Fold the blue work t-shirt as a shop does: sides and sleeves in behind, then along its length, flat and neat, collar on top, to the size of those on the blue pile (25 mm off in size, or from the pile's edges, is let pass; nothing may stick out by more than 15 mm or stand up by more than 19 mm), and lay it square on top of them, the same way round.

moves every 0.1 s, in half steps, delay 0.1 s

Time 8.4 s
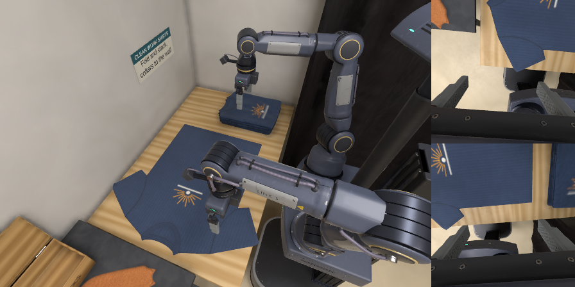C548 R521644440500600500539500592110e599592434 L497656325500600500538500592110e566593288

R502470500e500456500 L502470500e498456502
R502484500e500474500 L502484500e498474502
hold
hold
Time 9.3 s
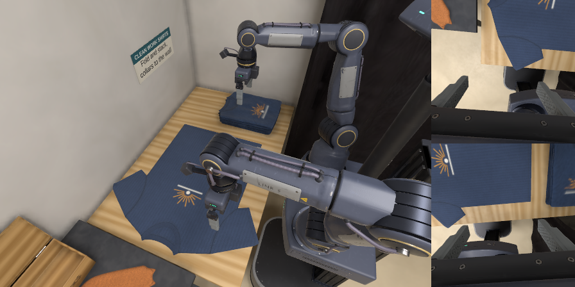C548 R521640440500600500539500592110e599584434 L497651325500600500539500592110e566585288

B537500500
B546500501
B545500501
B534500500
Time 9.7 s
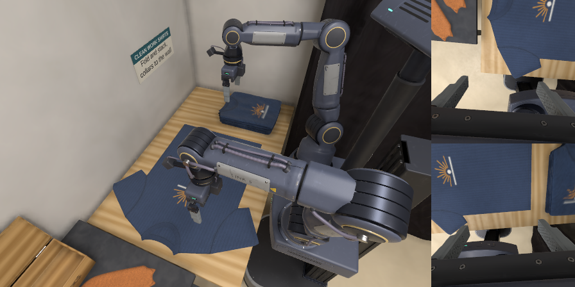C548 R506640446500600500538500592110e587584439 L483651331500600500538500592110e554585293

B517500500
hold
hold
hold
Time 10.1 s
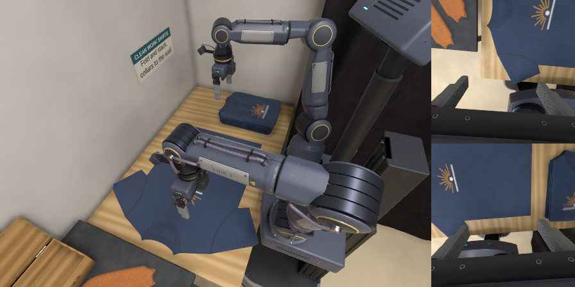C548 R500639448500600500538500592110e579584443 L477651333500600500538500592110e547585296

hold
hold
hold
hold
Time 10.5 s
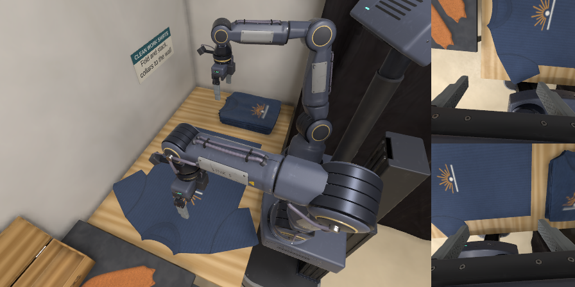C548 R500640448500600500538500592110e578584442 L477651333500600500538500592110e546585296

hold
hold
R493512511500508500460 L483508507500508500460
R486524525500514500460 L465518511500514500460
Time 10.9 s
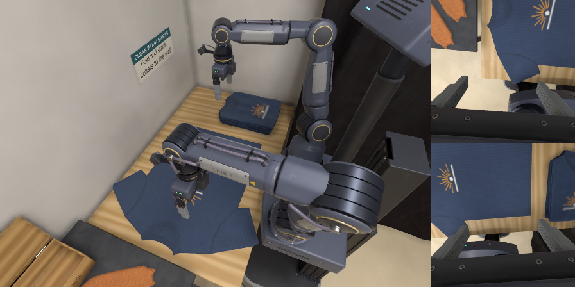C548 R500640448500600500539500592110e578584442 L477651333500600500539500592110e546585296

R477534538500520500460 L448526518500520500460
R473538542500524500500 L440528519500524500500
R468544548500528500460 L430534522500528502460
R466548551500530502460 L424538524500530502460
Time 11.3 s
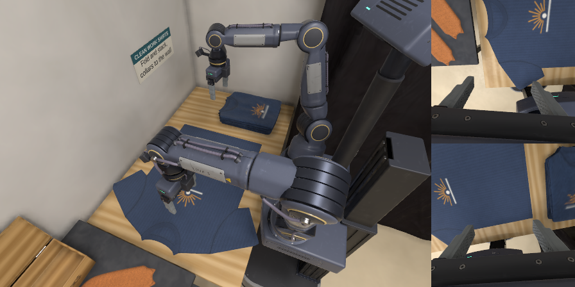C548 R495647456501600500553500585086e573586443 L465657337501600500553500585085e535585300

R465552555502532502466 L422540528500532502468
R463556559502534500500 L417540529500534500500
R461554559500534500500 L416542527500534500500
R461554559500534502500 L414542527502534502500
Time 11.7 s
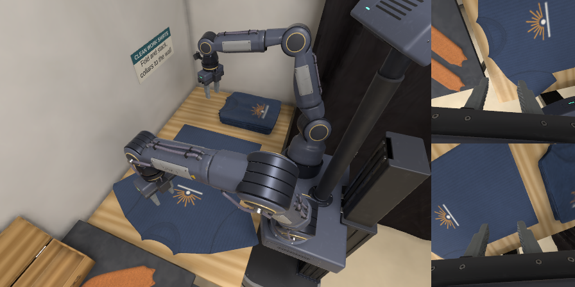C548 R487659468501600500571499571045e562589445 L448665343501600499571500570045e518589306

R463554557500534502500 L418542528502532502500
R465552555502532502500 L422538526500532502500
R468546550502528500500 L430534524500528502500
R472542546500526500500 L436530521500526502500
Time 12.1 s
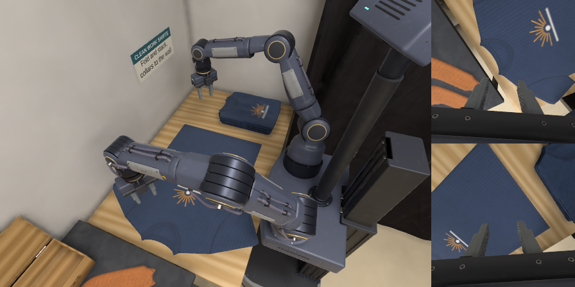C548 R478670479500600500585500552045e551596448 L431674348501600500585499552045e501597313

R477536538500522502500 L446526520502522502500
R481528531500518502500 L457522515502518502500
R491516517 L475512508500510502500
hold
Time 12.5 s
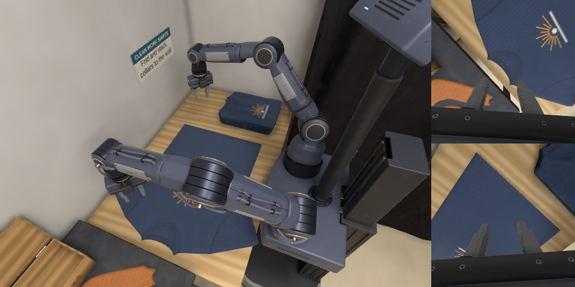C548 R473677487500600500592500538045e543603452 L420680352500600500592500539045e490606318

R502498498502500500500
hold
hold
hold
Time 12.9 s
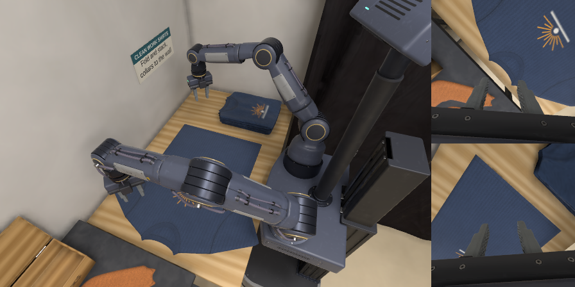C548 R473677487500600500592500538045e542603452 L419680352500600500592500538045e489607318

hold
hold
L504496500
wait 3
R498516504500508500500 L496516500500508500500
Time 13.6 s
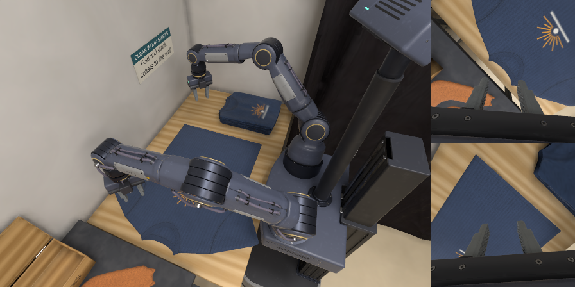C548 R473677487500600500592500538045e542604452 L419680352500600500592500538045e490607319

R495536510500516500500 L490536501500516500500
R491556513500520500500 L486554505500522500500
R491562515500524502500 L483558507500524500500
R491570517500528502500 L481566507500528500500
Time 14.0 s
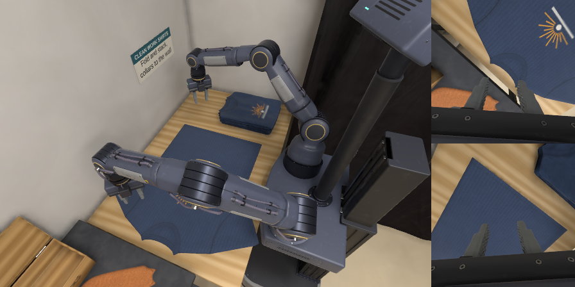C548 R471684489501600500595499530045e539606453 L417686352500600500596500530045e487610319

R488576519500530500500 L479572506500530500500
R486584519500532500500 L477580506500532500500
R484584521500534500500 L475580508502532500500
R486586521500534500500 L477582506502534502500
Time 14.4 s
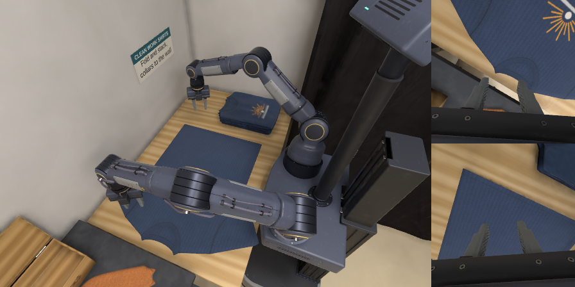C548 R469698492501600500599499512045e532615455 L413699354501600500599499512045e480619321

R486588521500534502500 L477584506500534502500
R486584519502532502500 L477580508500534502500
R486578519502530500500 L477574508500530500500
R489574517500528500500 L479570506500528500500
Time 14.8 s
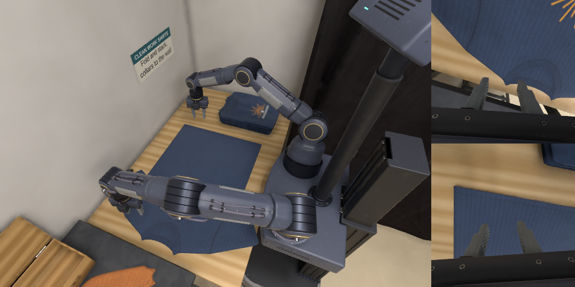C548 R466716496500600500599500487045e525627458 L408717355501600500599499487045e473631323

R491568517500526502500 L482566505500526502500
R491556513502522502500 L486554505500522502500
R493542509502518500500 L490540503500518502500
R496524506500512500500 L494522502
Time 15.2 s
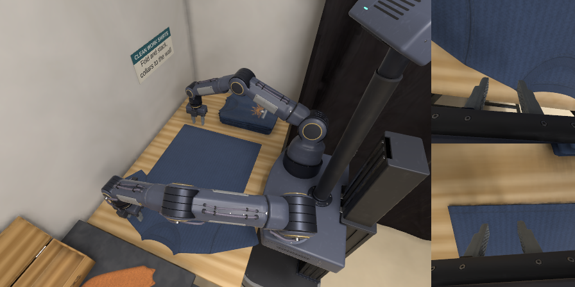C548 R462733501500600500594500466045e521639460 L403733357500600500594499466045e469643326

R502510502 L498508500500504500500
R504500500500500502500
R502498498
hold
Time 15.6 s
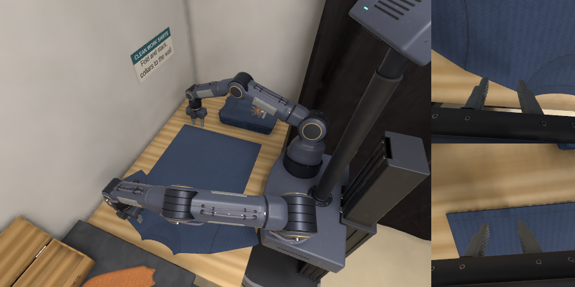C548 R462736501501600500592499461045e520643461 L402736357500600500592499461045e468647328

hold
R502502500 L502504498
R502510500 L502510500
R502520500 L500520500
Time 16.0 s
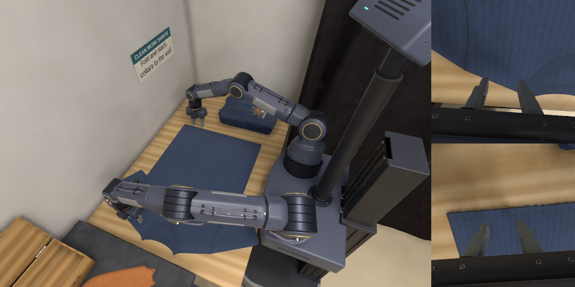C548 R462737501500600500592500461045e520643461 L402737357500600500592499461045e468647328

R500528500 L500526500
R500530500 L500532500
R500530500 L500530500
R502522502 L500524500
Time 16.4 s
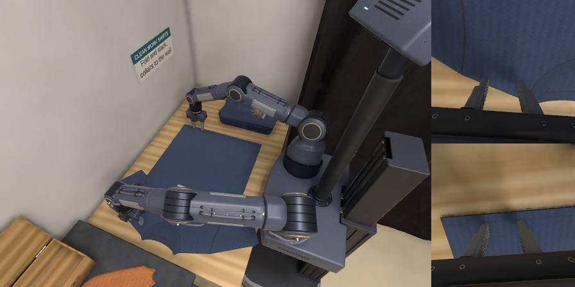C548 R461743502500600500592500461045e519647462 L401742357500600500592499462045e467651329

R502516500 L502514498
L502506498
R502500498
hold
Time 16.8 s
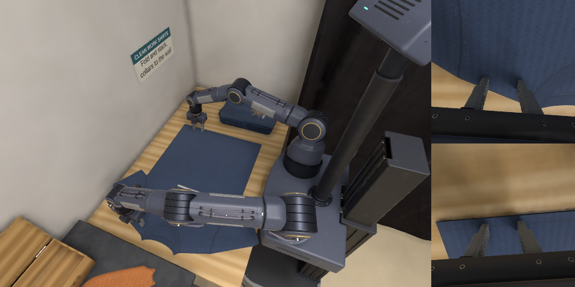C548 R461746502500600500592500461045e519651462 L401746357500600500592499462045e467654329

hold
R502502500 L502500500
R502504500 L502504500
hold
R502500498
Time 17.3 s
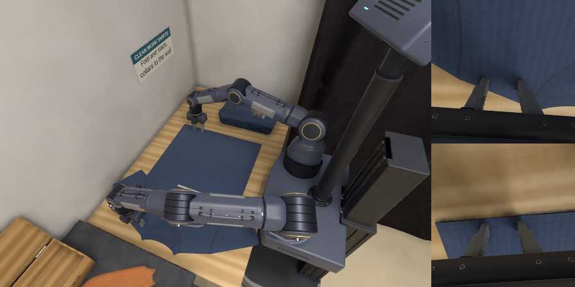C548 R461746502500600500592500461045e519651462 L401746357501600500592499461045e467655329

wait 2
R502502498 L504500500
R502504498 L504504500
R502504498
hold
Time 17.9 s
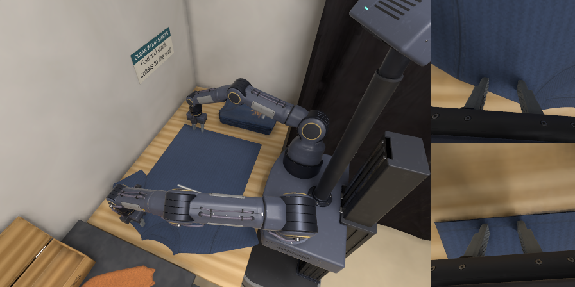C548 R461747502500600500592500461045e519651462 L401747357500600500592500461045e467655329

hold
R502504498500500500497 L502502500500500500497
hold
hold
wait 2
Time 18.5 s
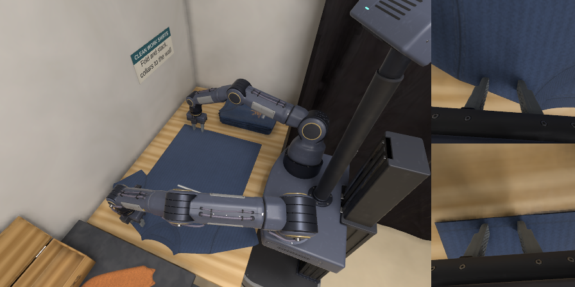C548 R461747502500600500592500461043e518651462 L401747357500600500592500462043e467655330

R502504498500500500497 L504502498500500500497
hold
R504504498500500500497 L502502498500500500497
hold
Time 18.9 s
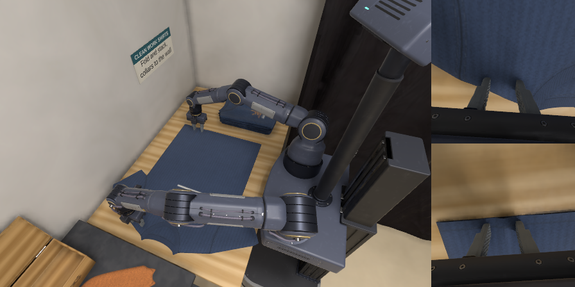C548 R461747502500600501592500461039e518652462 L401747357500600500592500462040e467655329

R504504498498500500497 L502502500500500500497
hold
R504504498500500500497 L502502498500500500497
hold
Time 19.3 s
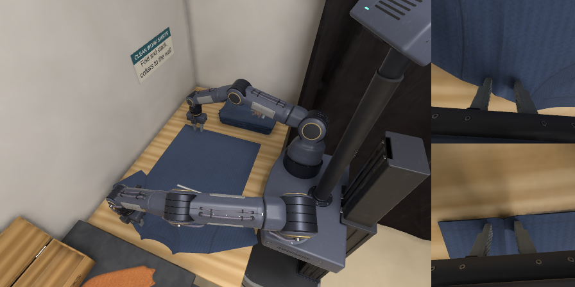C548 R461747502500600500592500461032e519652462 L401747357500600500592500462032e467655330

R504504498500500500497 L504502498500500500497
hold
R502504498500500500497 L502502498500500500497
hold
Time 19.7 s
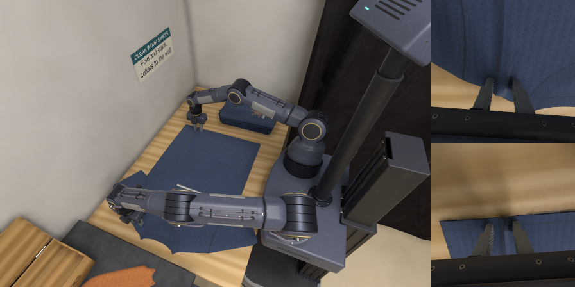C548 R461747502500600500592500461027e519651462 L401747357500600500592500461027e467655329

R504504500500500500497 L502502500500500500497
hold
R504504498500500500497 L504502500500500500497
hold
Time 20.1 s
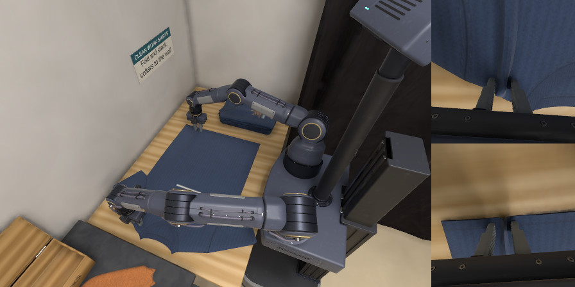C548 R461747502500600500592500461022e519651462 L401747357500600500592500461022e467655330

R502504498500500500497 L502502498500500500497
hold
R504504500500500500497 L502502498500500500497
hold
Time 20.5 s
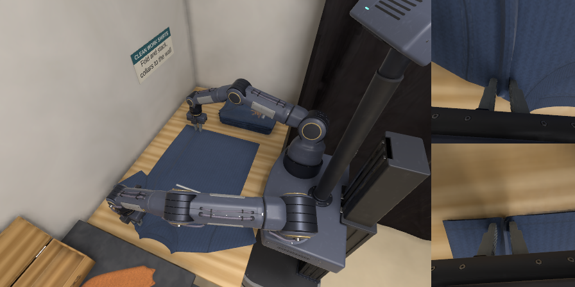C548 R461747502500600500592500461017e519651462 L401747357500600500592500461017e467655330

R504504498500500500497 L504502498500500500497
hold
R502504500500500500497 L502502498500500500497
hold
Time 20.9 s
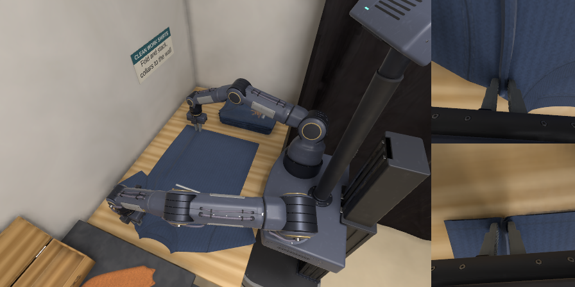C548 R461747502500600500592500461013e519651462 L401747357500600500592500461012e467655329

R504504498500500500497 L502502500500500500497
hold
R504504498500500500497 L504502498500500500497
hold
